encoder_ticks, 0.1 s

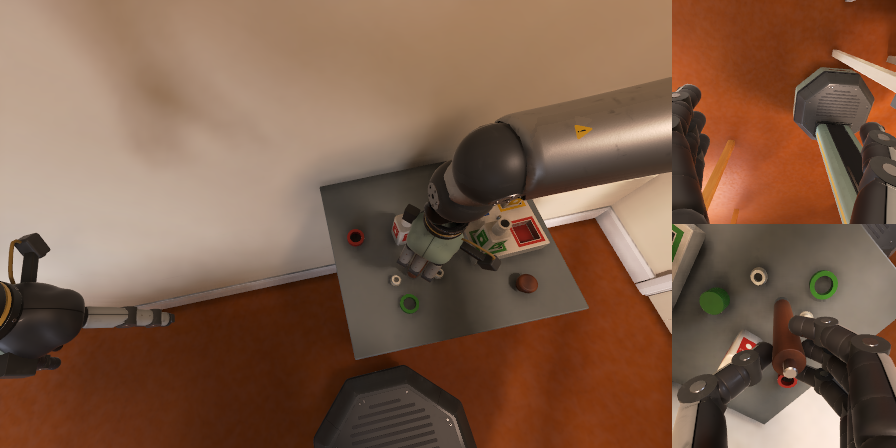R joints 116 25 -117 117 -65 14 47, 453 -102 140, 0 0 -100, -68 73 0, 21, tips 0 -17 144, 23 13 145, 0 22 147, -23 14 145. L joints -10 132 15 123 -65 34 -130, 411 381 277, 0 0 -100, 0 -100 0, 126, tips 0 76 145, 23 -74 147, 0 -74 147, -23 -74 147. Torso joints 692. Base. Camera 295 65 707, 41 -4 -91, -22 -97 -6
3364,2335,713,3380,1305,2202,2577,21,0,-17,144,23,13,145,0,22,147,-23,14,145,1935,3547,2214,3451,1304,2434,571,126,0,76,145,23,-74,147,0,-74,147,-23,-74,147,692,0,0,2048

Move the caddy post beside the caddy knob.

3363,2340,714,3381,1307,2200,2580,6,0,-10,141,23,13,145,0,9,144,-23,12,144,1935,3547,2215,3451,1304,2434,572,126,0,76,145,23,-74,147,0,-74,147,-23,-74,147,692,0,0,2048
